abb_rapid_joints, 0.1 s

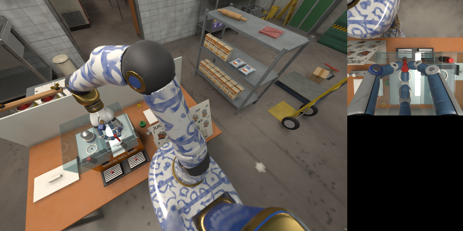R joints -19 20 17 103 7 76 -27, 334 235 359, -38 -1 -93, 46 87 -19, 13, tips 0 -15 146, 12 7 146, -13 7 146. Torso joints 588. Base. Camera 1 117 879, 47 -27 -84, -49 -87 0
MoveAbsJ [-18.8,19.9,17.0,103.1,6.9,76.3,-27.5], vmax, fine, tool0;
g_MoveTo 13.3;
Set_thumb [0.0,-14.9,145.8];
Set_index [12.3,7.4,145.9];
Set_middle [-12.9,7.2,145.9];
Set_torso [587.9];
Set_base [0.0,0.0,0.0];

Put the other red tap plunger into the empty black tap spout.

MoveAbsJ [-18.7,20.0,17.0,103.6,6.9,75.4,-27.8], vmax, fine, tool0;
g_MoveTo 0.3;
Set_thumb [0.0,-7.5,142.2];
Set_index [2.5,2.1,140.6];
Set_middle [-3.5,1.9,140.9];
Set_base [-0.3,-0.2,0.0];
